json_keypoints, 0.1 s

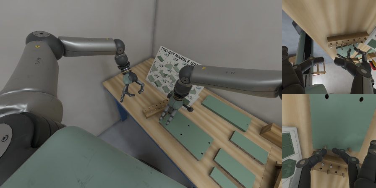R 520 0 52, 1 0 -100, -96 26 -1, 13, tips 0 -15 144, 23 103 129, 0 16 147, -23 103 129. L 486 236 127, -31 -57 -76, 72 -66 21, 24, tips 0 22 129, 23 -102 129, 0 -20 131, -23 -103 129. Base. Camera 122 34 638, 58 27 -77, 43 -90 0
{"right": {"points": [518.1, 0.0, 172.2, 535.7, -4.5, 52.4, 503.6, 4.2, 52.0], "thumb": [0.0, -14.9, 143.5], "index": [23.0, 102.6, 129.1], "middle": [0.0, 16.1, 146.7], "ring": [-23.0, 102.6, 129.1]}, "left": {"points": [523.1, 303.7, 218.7, 502.1, 221.0, 131.6, 470.7, 250.1, 122.6], "thumb": [0.0, 21.8, 128.9], "index": [23.0, -102.3, 129.0], "middle": [0.0, -19.7, 130.5], "ring": [-23.0, -102.8, 128.8]}, "base": [0.0, 0.0, 0.000]}

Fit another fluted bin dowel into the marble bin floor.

{"right": {"points": [517.1, -0.1, 161.9, 535.2, -5.1, 41.8, 497.7, 5.0, 42.0], "thumb": [0.0, -20.9, 146.5], "index": [23.0, 102.5, 128.8], "middle": [0.0, 15.8, 146.7], "ring": [-23.0, 102.5, 128.8]}, "left": {"points": [524.3, 304.0, 218.3, 503.2, 221.3, 131.2, 471.8, 250.4, 122.2], "thumb": [0.0, 22.1, 129.0], "index": [23.0, -102.4, 129.0], "middle": [0.0, -19.5, 130.5], "ring": [-23.0, -103.5, 128.0]}, "base": [0.0, 0.1, 0.001]}
